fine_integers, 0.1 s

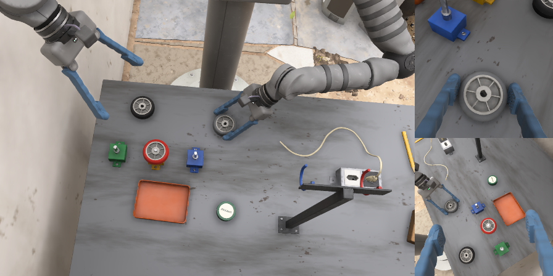R 481 -268 408, 25 55 -80, 91 -41 0, 124. L 390 -9 24, 20 -60 -77, -95 -32 0, 73. Camera 855 -126 1130, -35 5 -93, -2 100 7
48094,-26776,40786,-22601,-14660,-7581,12365,39039,-930,2371,21405,-15303,7679,7317

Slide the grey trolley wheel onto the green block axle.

48095,-26775,40785,-22601,-14661,-7581,12365,39158,-1123,2869,21400,-15303,7676,6323
